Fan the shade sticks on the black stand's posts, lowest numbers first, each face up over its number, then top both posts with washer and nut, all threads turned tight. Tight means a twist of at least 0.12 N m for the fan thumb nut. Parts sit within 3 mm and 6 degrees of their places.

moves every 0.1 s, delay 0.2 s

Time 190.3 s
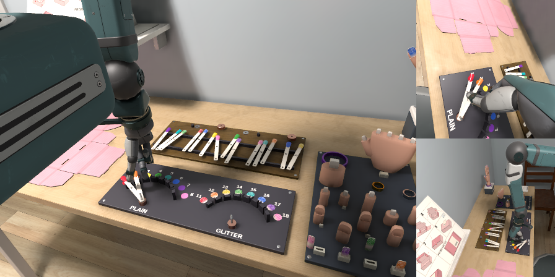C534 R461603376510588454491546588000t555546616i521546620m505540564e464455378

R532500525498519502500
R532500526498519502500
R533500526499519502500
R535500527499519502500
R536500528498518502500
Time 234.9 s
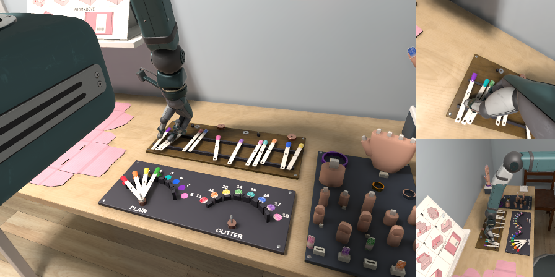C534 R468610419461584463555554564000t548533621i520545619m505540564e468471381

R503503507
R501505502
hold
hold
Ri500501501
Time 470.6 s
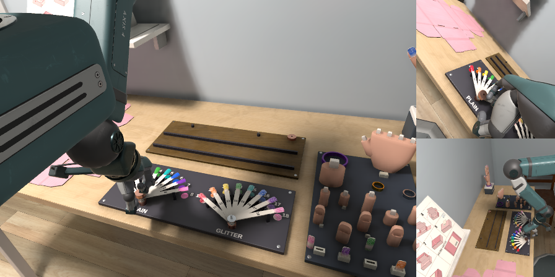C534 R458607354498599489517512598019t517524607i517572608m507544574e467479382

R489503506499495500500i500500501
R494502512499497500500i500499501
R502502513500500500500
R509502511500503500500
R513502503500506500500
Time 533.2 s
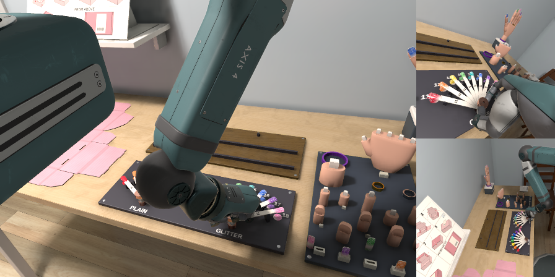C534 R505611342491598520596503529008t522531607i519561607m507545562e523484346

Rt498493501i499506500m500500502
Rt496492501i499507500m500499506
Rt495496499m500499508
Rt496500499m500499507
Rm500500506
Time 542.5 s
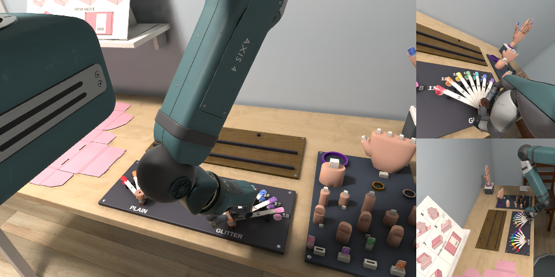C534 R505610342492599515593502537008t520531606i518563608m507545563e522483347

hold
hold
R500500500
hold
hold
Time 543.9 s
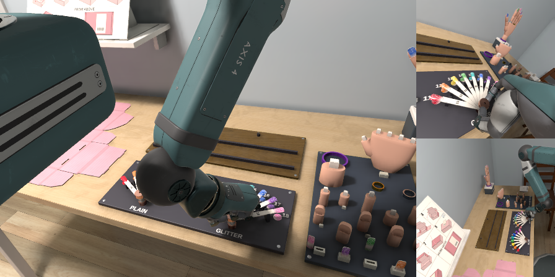C534 R505610343490597520596504529008t519531606i518563608m507545563e522484347

Rt500496501i500504500
Rt499496501
Rt499497500i499503500
Rt499499499m500499503
Rt499500499m500499507
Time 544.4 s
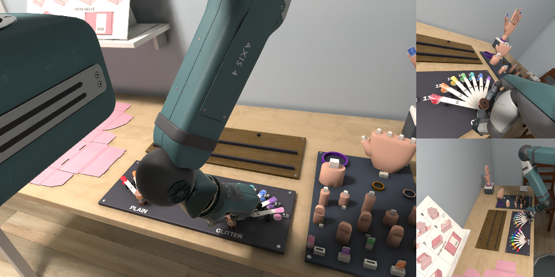C534 R505610343490597520596504529015t519526607i518567608m507545563e522484347

Rm500498507
Rt499500500m500500506
Rm500500505
hold
R500500500498495498500
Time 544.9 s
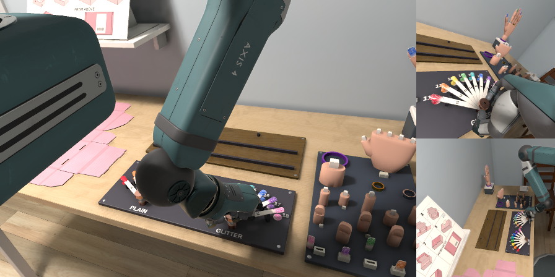C534 R505610343490597521596504529015t517526607i517568608m507543573e522484347

R499500500494488495500
R499499500489480492500
R499499501486475490500
R500499503485472489500
R500500504485471489500
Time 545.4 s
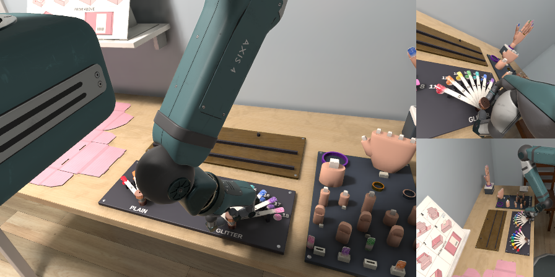C534 R505610342497600505586500552015t517526607i517568608m507543574e521483348

R500500504486473489500
R500500503488476491500
R500500502492484494500
R500500501497493497500
hold
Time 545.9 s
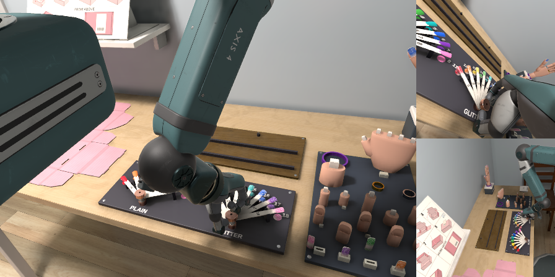C534 R505610343516598485556503583015t517526607i517568608m507543574e518480352

R500500500500500500500
Rt500501500i500498500
Rt500505500i501495500
Ri501495500
Ri501495500
Rt500498499i500499499
Rt500507496i501491495m500500499
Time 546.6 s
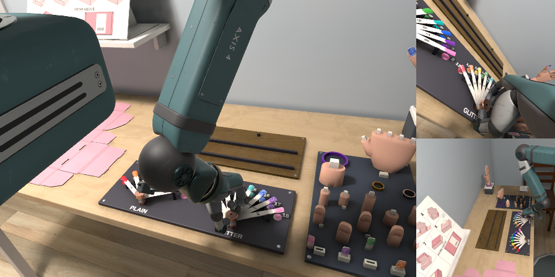C534 R506610343517597485555503584011t517528606i518564608m507543574e518480352

Rt502515492i503484490m500500497
Rt502520490i504481488
Rm500500497
R499499500t502520490i504480488m500500497
Rm500500497
Ri504479488m500500497
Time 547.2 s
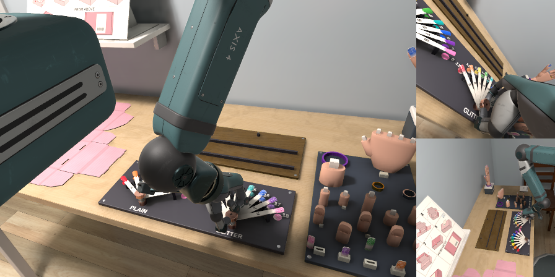C534 R505610343517597485555503584008t517531606i518563608m507543569e518480352

Rm500500497
R500500499502504502500
R500500498505511504500t503520489m500500497
R500500497507515506500
R500500497508517507500
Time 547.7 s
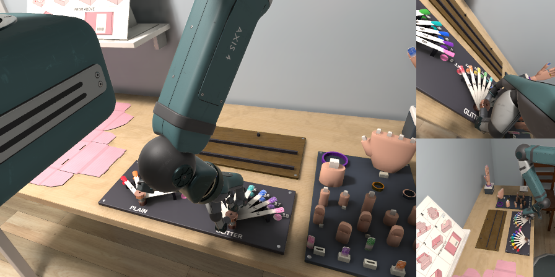C534 R505610343513598487560502580007t516531606i518563608m507543566e518481352

R500500497509517507500m500501498
R499500497509517506500
R499500497509517506500
R499500497509517506500
R499500497509517506500
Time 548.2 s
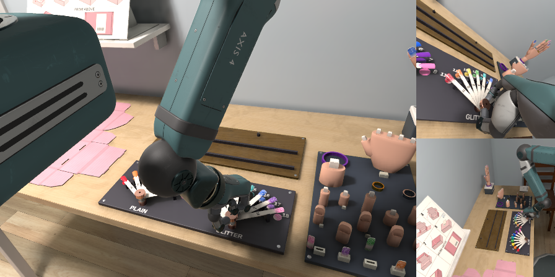C534 R505610343500600500581500559007t515531606i518563608m507544563e520482349

R499500497509516506500
R499500497509516506500
R499501496509517506500
R499501497507513505500
hold
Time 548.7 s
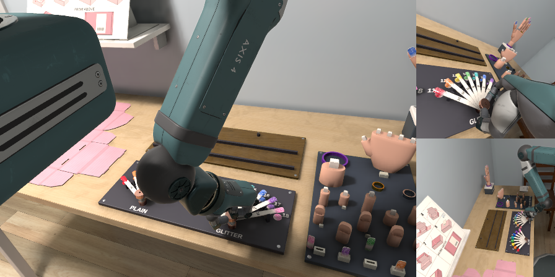C534 R505611343491598517594502534007t516531606i518563608m507544563e522484347

hold
R500500500500500500500
hold
R500500499
hold
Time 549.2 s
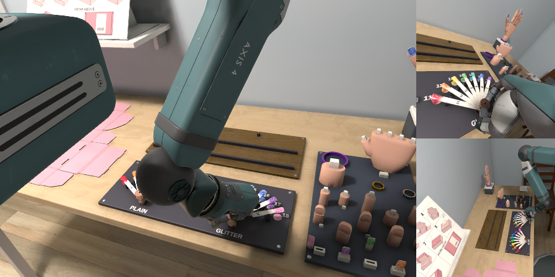C534 R505611343490597520595504530008t516531607i518562608m507544563e522484347

hold
Rt503512494i502488494
Rt500501500i500498500
Rt500498500i500502500
Rt500496501i500504500
Rt499495499i500504499
hold
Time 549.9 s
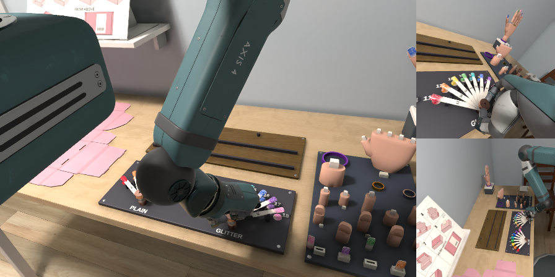C534 R505610343490597520595504530011t516529607i518565608m507544563e522484347

Rt500499499i499502500m500499503
Rt501500500m500499506
hold
Rt501500500m500500506
Rt501500500m499500506
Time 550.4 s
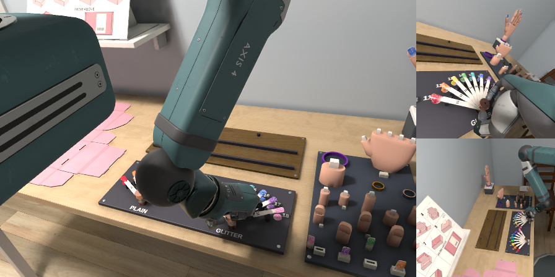C534 R505611343490597520595504530015t516526606i517568608m507543568e522484347

hold
R500500500498497499500
R499500499495490496500m500500501
R499499500491483493500
R499499501487476490500
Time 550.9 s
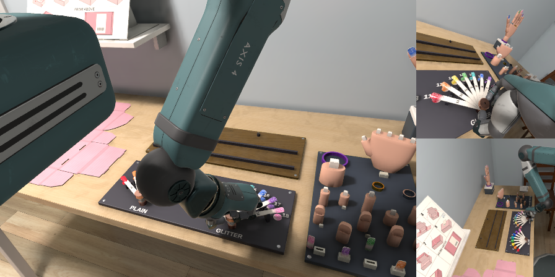C534 R504611342492599514593502538015t517526606i517568608m506543574e522484347

R500499503485472489500
R500499503484471489500
R500500503485472489500
R499500503488476490500
R500500503492483493500
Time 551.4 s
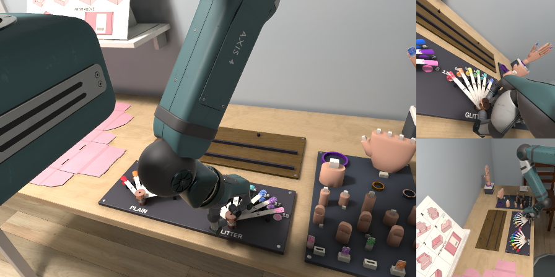C534 R505610342509599491567501574015t517526606i517568608m506543574e519481351

R500500502496491497500
hold
hold
Rt501505500i501495500
R500500500500500500500
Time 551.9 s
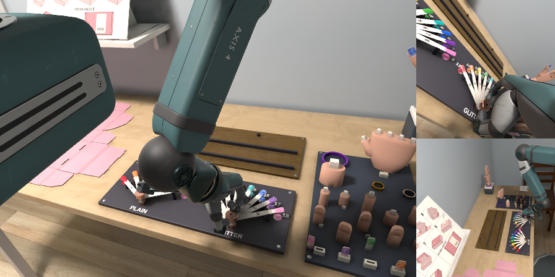C534 R505610343517597485555503584015t517526606i517568608m506543574e518480353

Ri501495500
Rt500499500i500499500
Rt500505497i501493496m500500499
Rt501513493i503486492m500500497
Rt502520490i504481488
Rm500500497
Rt502520490i503480488m500500497
Rm500500497
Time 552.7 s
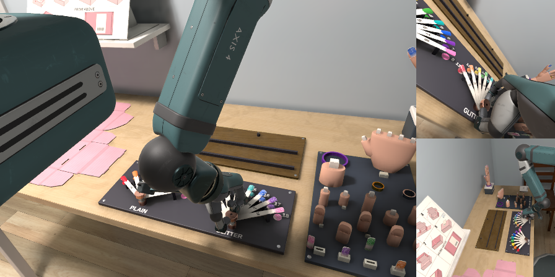C534 R505610343517597485555503584008t518530606i518563607m506543571e518481353

R500499500501501500500m500500497
R500500499503506502500t502519490i504480488m500500497
R500500498506513505500t501515493i502484491m500500497
R500500497508516507500t502517491i503482489m500500497
R500500496508517507500t503519490i504480488
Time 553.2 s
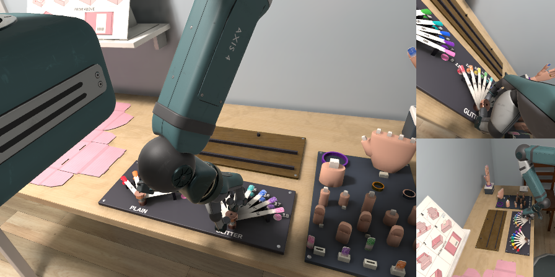C534 R505610343513598488561502579008t516531606i518564608m506543566e518481352

R500500496509517507500t504520489i505479487m500501498
R499500497509517507500
R499500497509517506500t504520489i503478487m500501499
R499500497509517506500m500501499
R499500497509517506500
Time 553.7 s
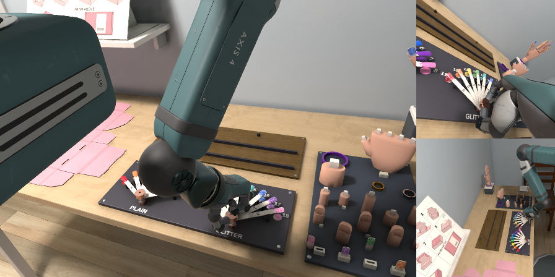C534 R505611343500600499580500560007t515532606i518563608m506544563e520482349

R499500497509517507500
R499501496509517506500
R499501496509516506500
R499500497506511504500
R498500497t506520488
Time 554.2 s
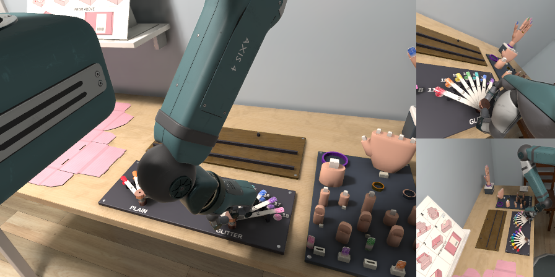C534 R505611343492598516593502536007t515532606i519563608m506545562e522484347

hold
hold
R500500499500500500500
hold
hold
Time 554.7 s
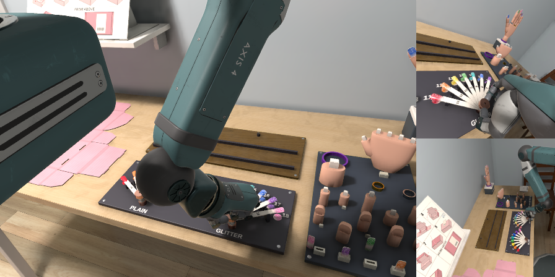C534 R505611343490598520595503530008t516531606i519562608m506545562e522484347

hold
Rt504514493i501486493
Rt501504499i500496499
Rt500498500i500501500
Rt499496500i500503500
Rt499494500i500507499m500500501
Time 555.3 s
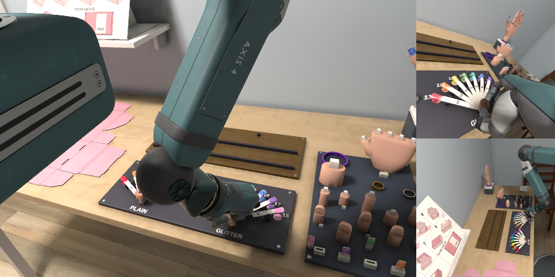C534 R505610343490598519595503531009t516531607i519563608m506545562e522484347

Rt500492501i499507499m500499505
Rt501496500i499505500m500498507
Rt501499499m500498508
Ri499500500m500500506
Rm500501505
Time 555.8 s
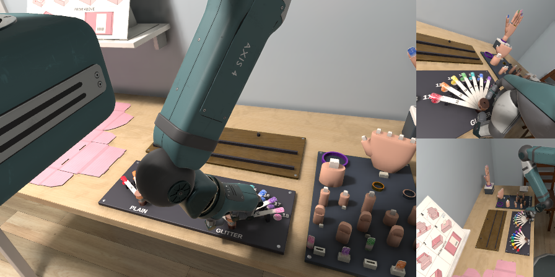C534 R505611343490598520595503530019t516523607i518571608m506543569e522484347

hold
Rm500500502
R500500500499498499500
R499499500495490496500
R499499500492485494500
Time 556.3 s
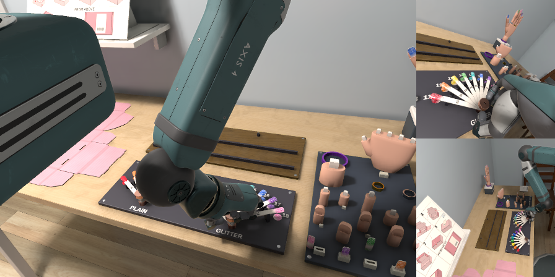C534 R505611343490598520595503530019t516523606i517571608m506544574e522484347

R499500500494489496500
hold
R500500500499499500500
hold
hold
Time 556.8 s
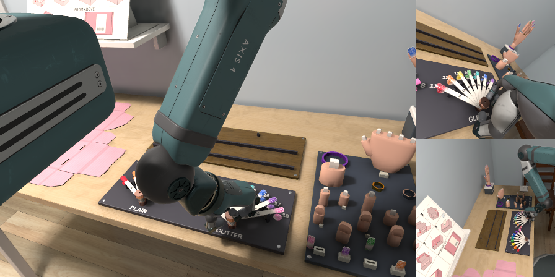C534 R504611342494599510590501544019t516523606i517571608m506543574e521483348

R500489501
R500477503499499500500
R500469510497495502500
R500466518494491504500
R500467524491488506500
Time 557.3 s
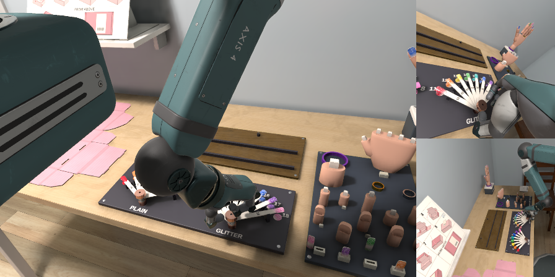C534 R504604343493599509589502546019t516523606i517571608m506543574e520473349

R500470526490487507500
R500473527490487507500
R500473527491487506500
R499474526491487506500
R498475525491488506500
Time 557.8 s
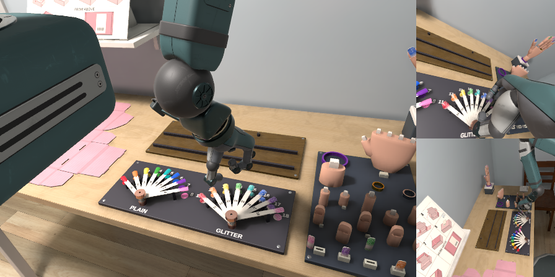C534 R505587356482598489574521564019t516523606i517571608m506543574e506443352

R499479521492490505500
R499485516494493504500
R499492509
R499497504499499501500
hold
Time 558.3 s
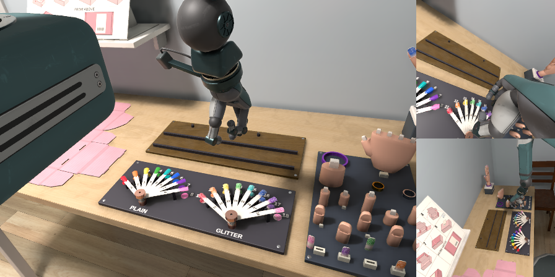C534 R504578364478594475562534571019t516523606i517571608m506543574e497431350

R500500500
hold
hold
hold
hold
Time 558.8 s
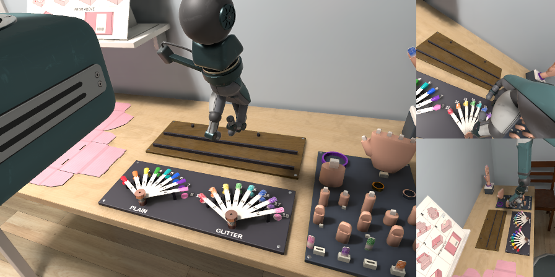C534 R504578365477594474562534571019t516523606i517571608m506543574e496431350

hold
hold
hold
hold
hold
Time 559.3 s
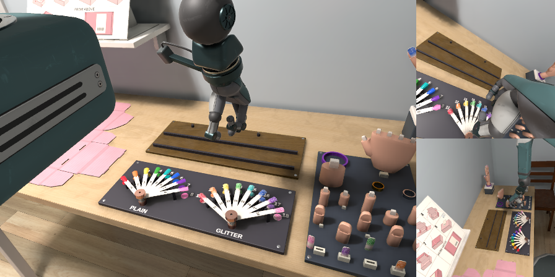C534 R504578365477594474562534571019t516523606i517571608m506543574e497431350

done
